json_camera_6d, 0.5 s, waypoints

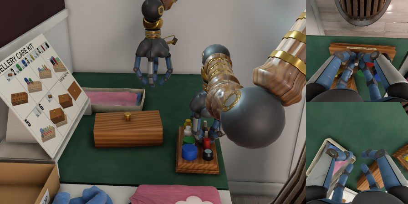R 1 -86 1355, 1 90 44, -14 44 -89, 43, tips 0 -31 179, 30 0 179, 0 31 179, -31 0 179. L 177 115 1118, -2 86 51, 67 39 -63, 12, tips 0 15 178, 16 0 178, 0 -16 178, -16 0 178. Base. Camera 652, -1 -90 -44
{"right": {"position": [0.001, -0.086, 1.355], "rotation": [0.990, 0.054, -0.132, -0.142, 0.436, -0.889], "gripper": 0.043, "thumb": [0.000, -0.031, 0.179], "index": [0.030, 0.000, 0.179], "middle": [0.000, 0.031, 0.179], "ring": [-0.031, 0.000, 0.179]}, "left": {"position": [0.177, 0.115, 1.118], "rotation": [0.747, -0.328, 0.579, 0.665, 0.394, -0.635], "gripper": 0.012, "thumb": [0.000, 0.015, 0.178], "index": [0.016, 0.000, 0.178], "middle": [0.000, -0.016, 0.178], "ring": [-0.016, 0.000, 0.178]}, "base": [0.000, 0.000, 0.000]}

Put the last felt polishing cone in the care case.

{"right": {"position": [0.001, -0.086, 1.354], "rotation": [0.990, 0.054, -0.132, -0.142, 0.436, -0.889], "gripper": 0.043, "thumb": [0.000, -0.031, 0.179], "index": [0.030, 0.000, 0.179], "middle": [0.000, 0.032, 0.179], "ring": [-0.031, 0.000, 0.179]}, "left": {"position": [0.178, 0.116, 1.118], "rotation": [0.747, -0.328, 0.579, 0.665, 0.394, -0.635], "gripper": 0.018, "thumb": [0.000, 0.019, 0.179], "index": [0.020, 0.000, 0.179], "middle": [0.000, -0.020, 0.179], "ring": [-0.019, -0.001, 0.179]}, "base": [0.000, 0.000, 0.000]}
